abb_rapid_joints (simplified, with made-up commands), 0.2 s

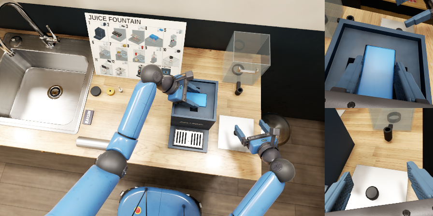R joints 31 0 107 42 -71 128, 554 -336 110, 77 28 -57, 34 -94 0, 94. L joints -16 37 69 45 -90 113, 621 -101 178, -1 -73 -68, -100 0 1, 54. Torso joints 792. Base. Camera 299 -33 992, 31 6 -95, 13 -99 -2
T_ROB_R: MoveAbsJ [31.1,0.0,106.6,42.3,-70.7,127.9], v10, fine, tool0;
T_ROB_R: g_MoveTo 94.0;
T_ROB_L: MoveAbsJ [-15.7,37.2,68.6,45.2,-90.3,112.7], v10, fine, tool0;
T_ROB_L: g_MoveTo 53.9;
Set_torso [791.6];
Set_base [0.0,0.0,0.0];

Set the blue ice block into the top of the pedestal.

T_ROB_L: MoveAbsJ [-15.7,37.1,67.9,45.2,-89.6,112.1], v30, fine, tool0;
T_ROB_L: g_MoveTo 44.3;
